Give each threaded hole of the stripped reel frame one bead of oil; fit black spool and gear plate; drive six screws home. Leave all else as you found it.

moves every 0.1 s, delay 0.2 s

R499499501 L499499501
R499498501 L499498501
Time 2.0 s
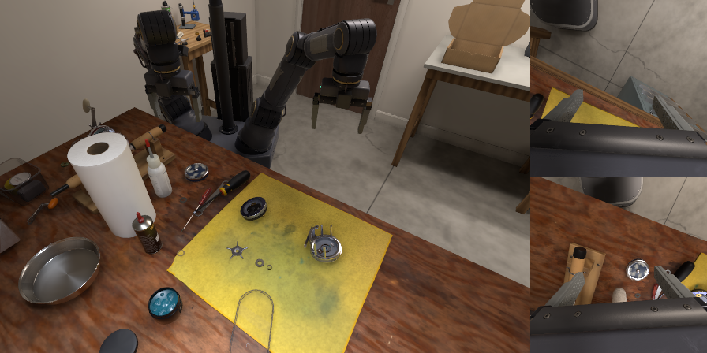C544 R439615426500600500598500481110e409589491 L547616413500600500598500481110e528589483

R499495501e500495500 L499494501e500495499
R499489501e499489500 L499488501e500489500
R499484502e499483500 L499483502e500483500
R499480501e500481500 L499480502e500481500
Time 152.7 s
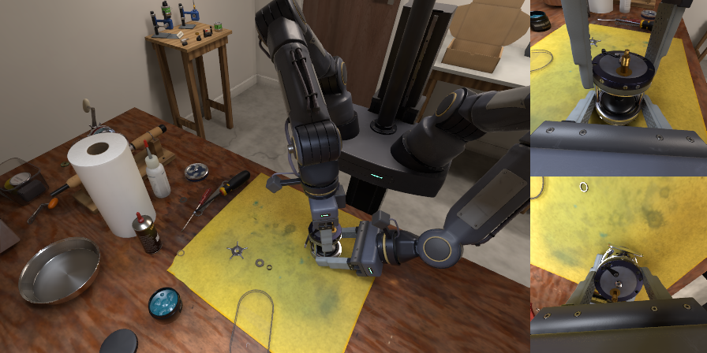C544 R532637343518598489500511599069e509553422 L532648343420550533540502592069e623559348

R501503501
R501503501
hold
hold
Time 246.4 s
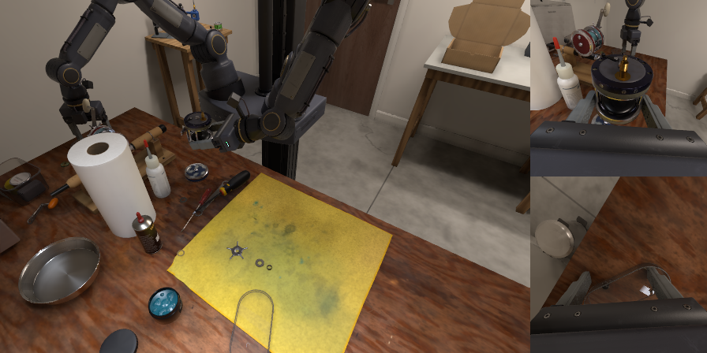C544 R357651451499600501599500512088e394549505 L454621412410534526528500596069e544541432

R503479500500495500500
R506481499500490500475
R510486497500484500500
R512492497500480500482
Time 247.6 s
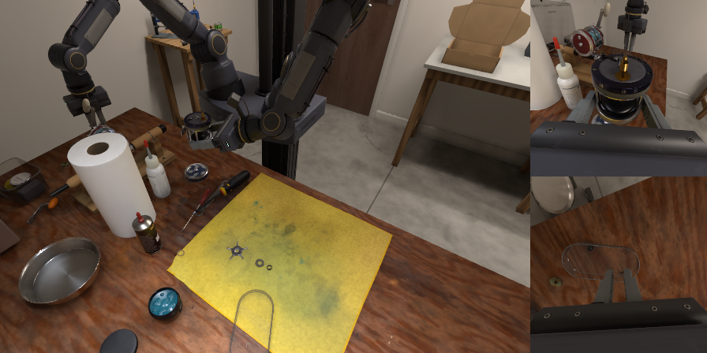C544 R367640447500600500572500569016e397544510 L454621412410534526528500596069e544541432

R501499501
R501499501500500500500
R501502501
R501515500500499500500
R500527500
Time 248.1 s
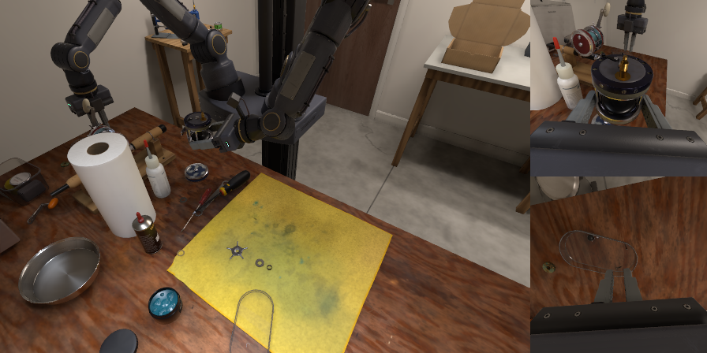C544 R370639446500600500564500577016e398544510 L454621412410534526528500596069e544541432

R500528500
R500520501
R501510501
hold
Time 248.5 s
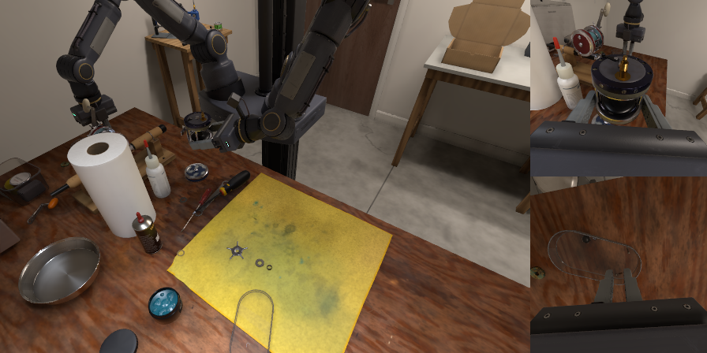C544 R370648446500600501563500578016e395547507 L454621412410534526528500596069e544541432

R500499501
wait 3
R501501501
R501502501
hold
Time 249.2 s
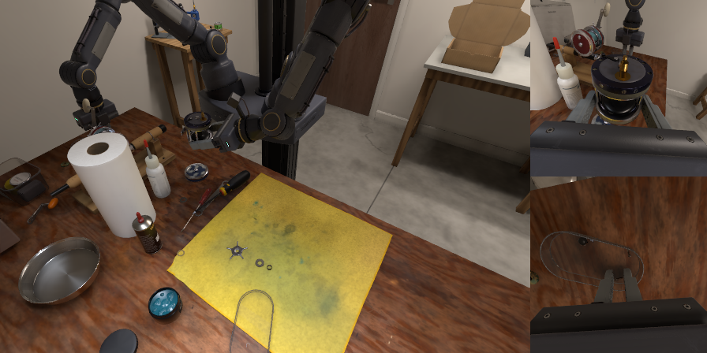C544 R370651446500600500563500578016e395548506 L454621412410534526528500596069e544541432

R500500501
hold
hold
R500500501500500500497
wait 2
R500500501500500500496
R501500501500500500497
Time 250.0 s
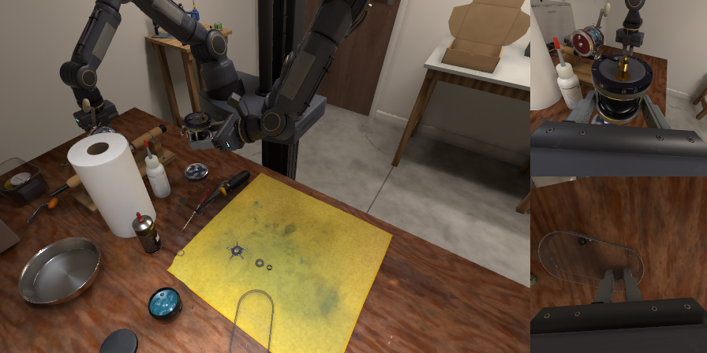C544 R370651446500600500563500578016e395548506 L454621412410534526528500596069e544541432

hold
hold
hold
R499492501500503500500
R498485501500507500500
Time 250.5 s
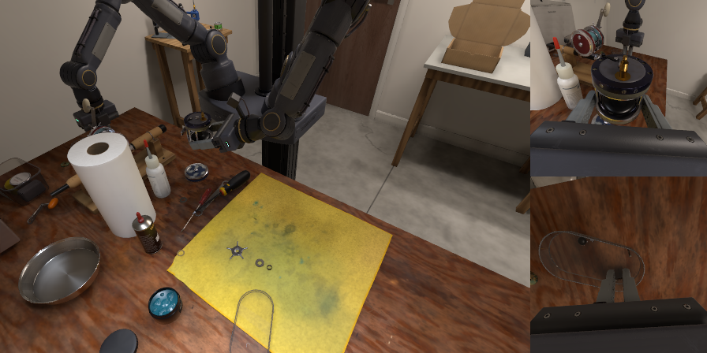C544 R370651446500600500563500578011e395548506 L454621412410534526528500596069e544541432

R498486501500515500500
R498493502500523500500
R498497501500527500500
R498498501499530500500
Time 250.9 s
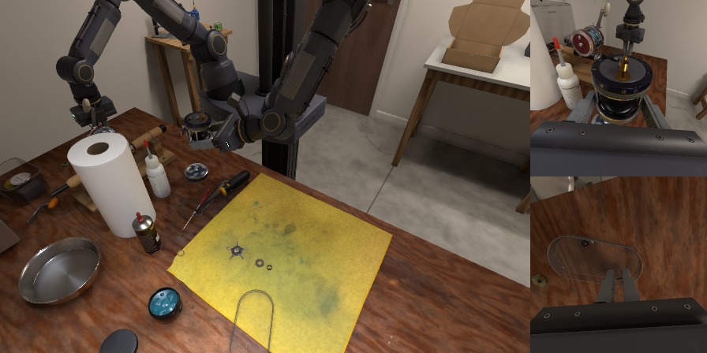C544 R369647446500600501572500570011e396547507 L454621412410534526528500596069e544541432

R497499501500532500500
R497498501500532500500
R498499501500532501500
R498499502500533501500
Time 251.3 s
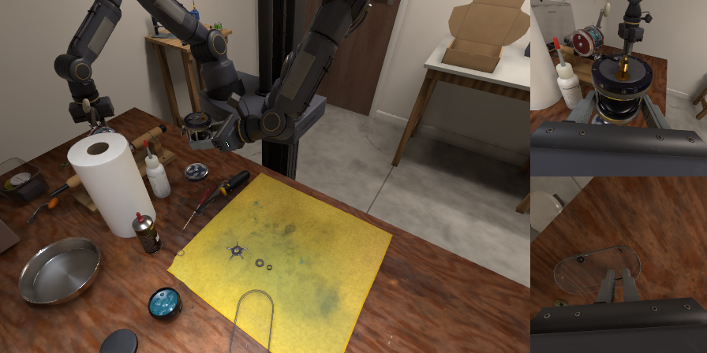C544 R368647446500600500595500532011e398546505 L454621412410534526528500596069e544541432

R498500502500531500500
R497500501500530500500
R498501501500529500500
R498501501499527500500
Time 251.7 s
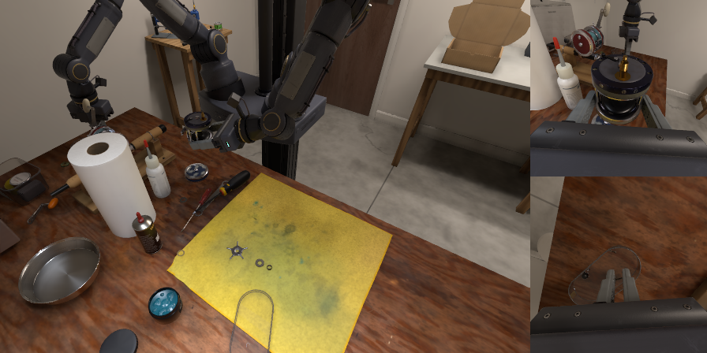C544 R367646446500600501599500485011e401545503 L454621412410534526528500596069e544541432

R498503501499524500500
R499505502500521500500
R499508501500513500500
R500510501
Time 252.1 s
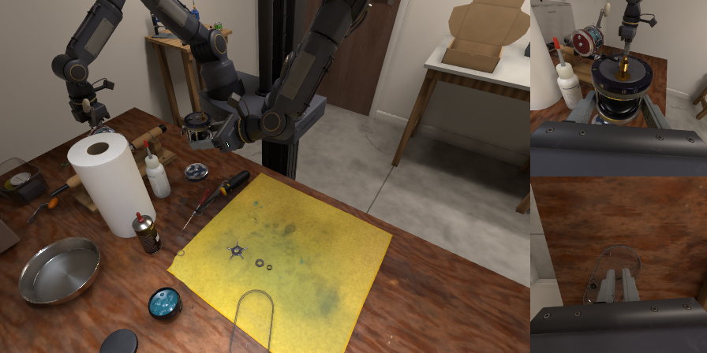C544 R366647446500600500585500447011e403545501 L454621412410534526528500596069e544541432

R500507502
R501502501500500500500
hold
hold
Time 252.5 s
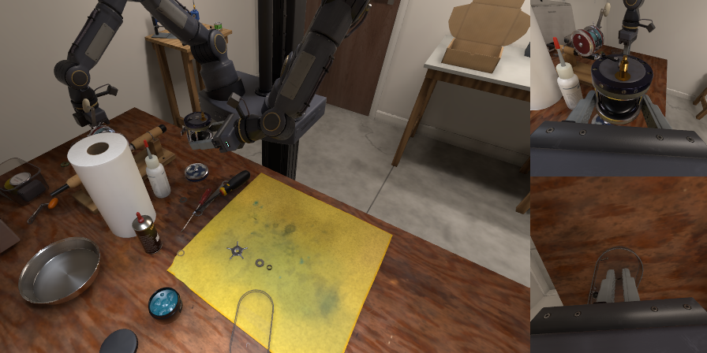C544 R365651447500600500578500438011e402547499 L454621412410534526528500596069e544541432

R500499501500500500506
hold
hold
hold
hold
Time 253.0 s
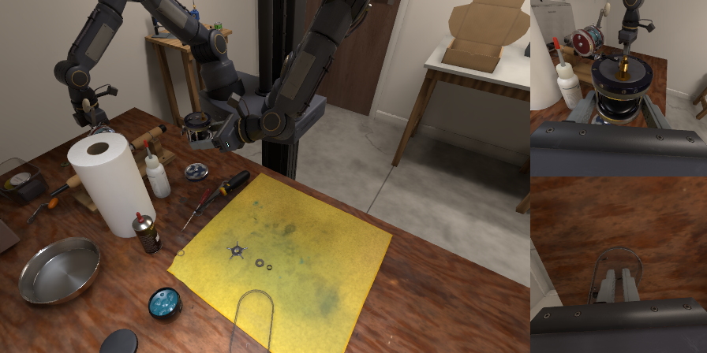C544 R365651446500600500578500437013e402547499 L454621412410534526528500596069e544541432

hold
R500488501500496500500
R500478501500490500497
R499478501500483500500
R499486501500477500500
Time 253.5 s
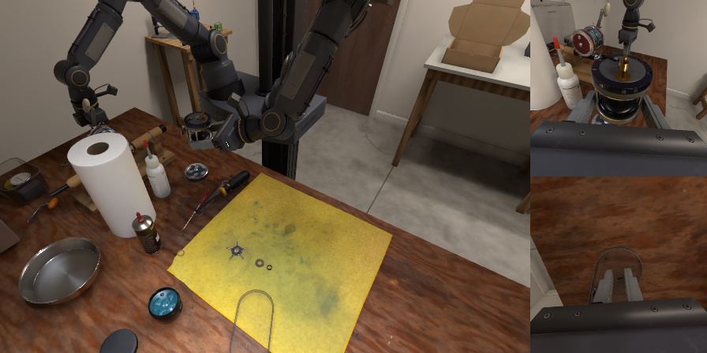C544 R365650447500600501579500439017e403546499 L454621412410534526528500596069e544541432

R498491501500473500500
R498492501500471500500
R498493501500469500500
R498494501500467500500
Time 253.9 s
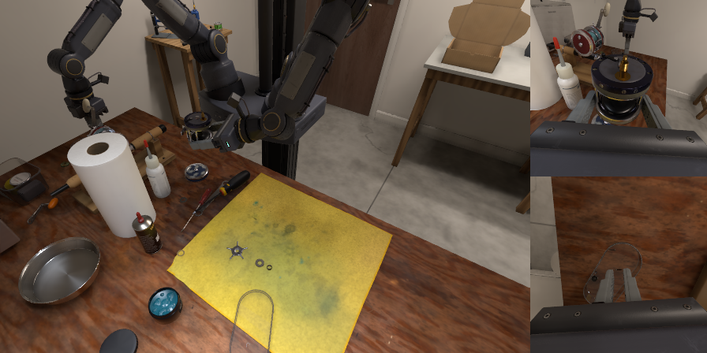C544 R365643447500600501595500467014e402544503 L454621412410534526528500596069e544541432

R498494501500467500500
R497494501500467500497
R498494501500466500496
R498494502500467500500
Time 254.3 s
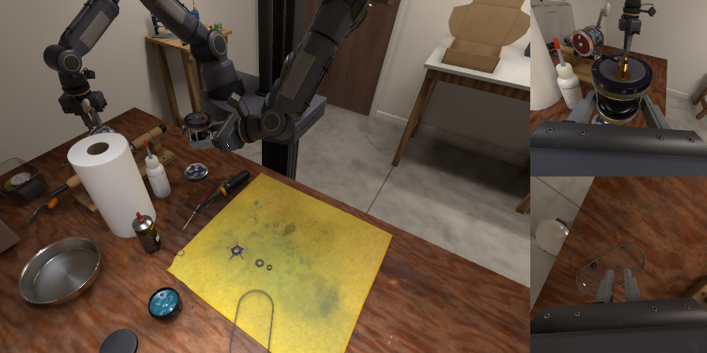C544 R364640447500600501599500514014e399545506 L454621412410534526528500596069e544541432

R498494501500467500500
R498494501500467500500
R498494501500466500500
R498494501500469500500
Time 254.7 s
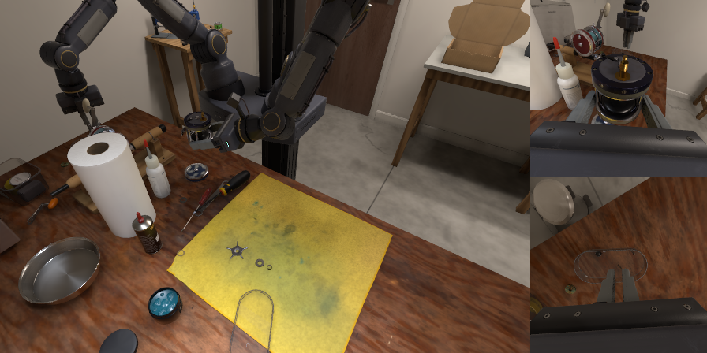C544 R362638447500600501580500560010e396545509 L454621412410534526528500596069e544541432

R499496501500481500500
R500499501500493500503
hold
hold
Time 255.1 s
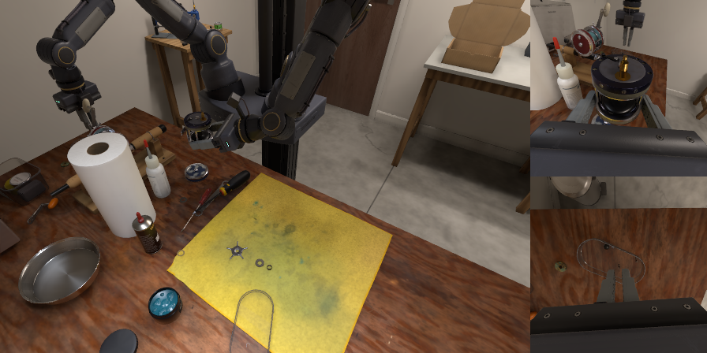C544 R361636447499600501549500587010e394546511 L454621412410534526528500596069e544541432

R501499501500500500497
hold
hold
hold
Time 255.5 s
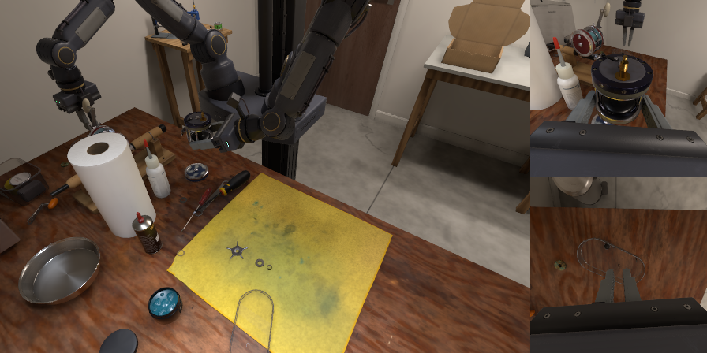C544 R361636447499600501548500588013e394546511 L454621412410534526528500596069e544541432

R500513501499502500500e499504494
R500526501e497508490
R500529501500502500500
R500522501500502500503
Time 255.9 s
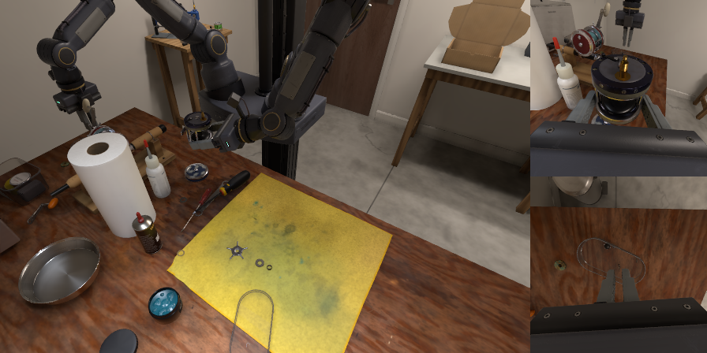C544 R361638447499600500549500587010e394546510 L454621412410534526528500596069e544541432

R500517501
R500513501
R501507501
R501502502500500500496
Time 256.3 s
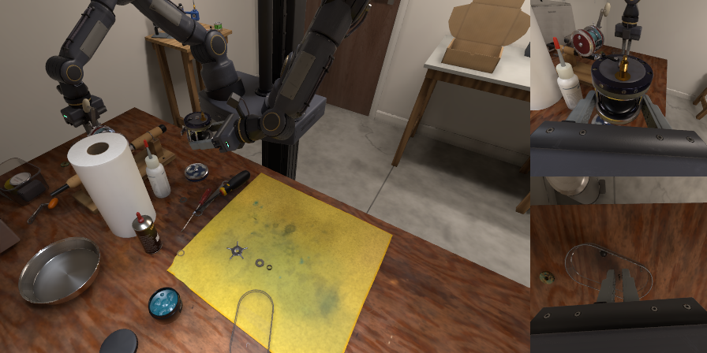C544 R361649447500600500551500586010e392550507 L454621412410534526528500596069e544541432

R500499501
hold
hold
hold
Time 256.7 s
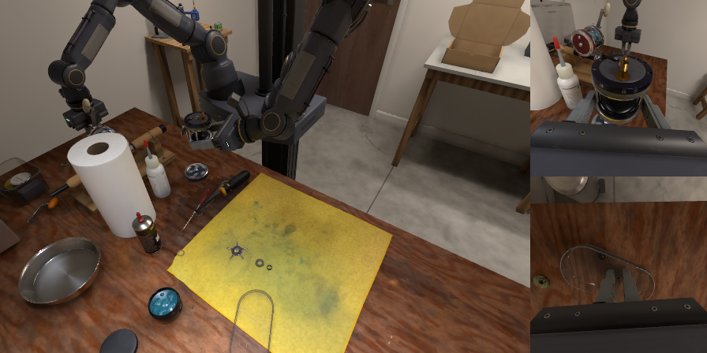C544 R361651447500600501551500586009e392551506 L454621412410534526528500596069e544541432

R501501501
R501502501
hold
hold
R500500501500500500497
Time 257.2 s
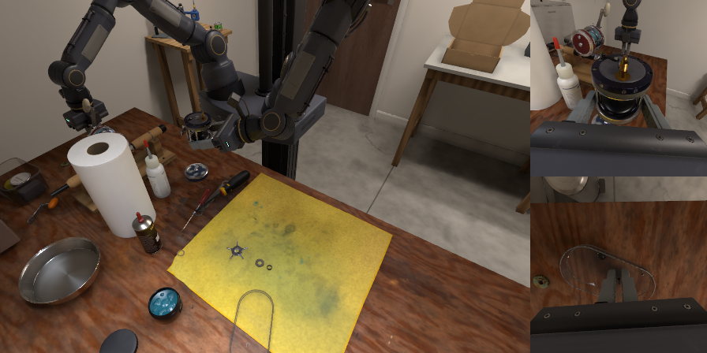C544 R362651447500600500551500586009e392551506 L454621412410534526528500596069e544541432

hold
hold
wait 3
R501485501
R501470502
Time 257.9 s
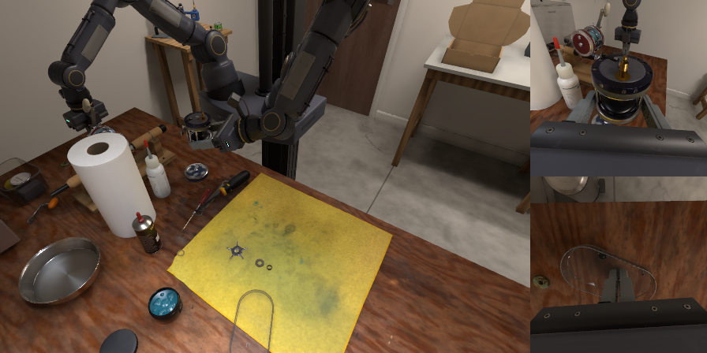C544 R361651447500600500551500586003e392551506 L454621412410534526528500596069e544541432

R505457506
R509452511
R514450512499504499500
R519451511497510497500
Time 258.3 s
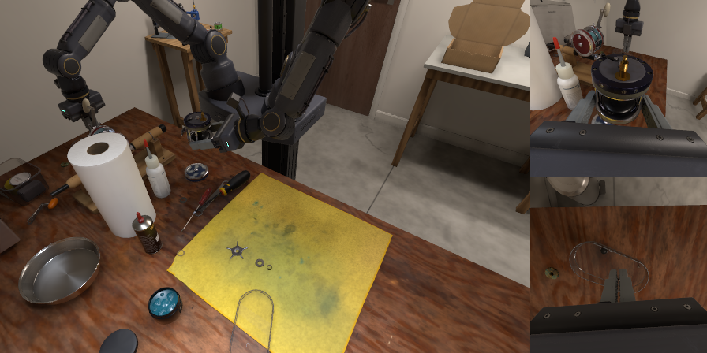C544 R362641448500600500551500586003e394547510 L454621412410534526528500596069e544541432

R526461507494519494500
R530473501493527491500
R531482496492531489500
R529488494492531489500
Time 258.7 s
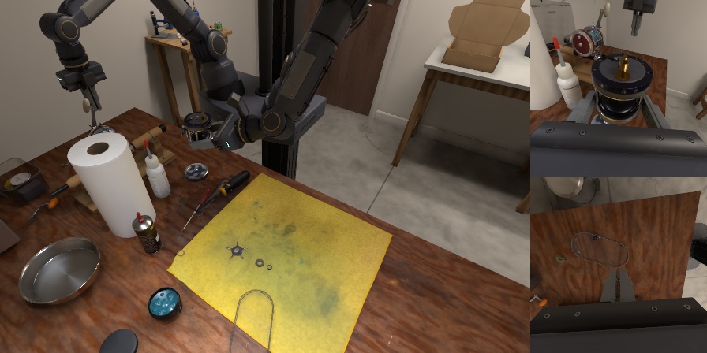C544 R370621451504600495563501578003e401537521 L454621412410534526528500596069e544541432

R528492494493530488500
R529493493494530486500
R529493493495530484500
R529492493495530483500
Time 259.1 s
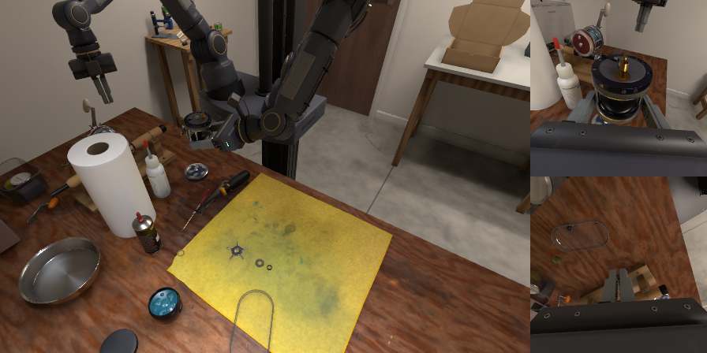C544 R383615449514597480591495541003e406533528 L454621412410534526528500596069e544541432

R528492493496528483500
R528492493497528481500
R528492494498527480500
R528492494499526479500
